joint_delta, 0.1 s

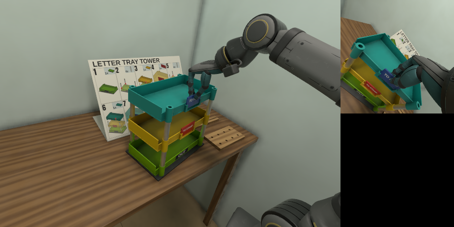R joints 23 -24 8 100 13 62 -16, 400 -36 254, 11 -3 -99, 99 -1 11, 0, tips 12 31 104, 21 42 106, 5 42 105. Torso joints 326. Camera 172 360 450, 52 -68 -51, -75 -66 12

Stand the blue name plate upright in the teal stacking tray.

R499497499512502492497500t500513496i497494497m500494496
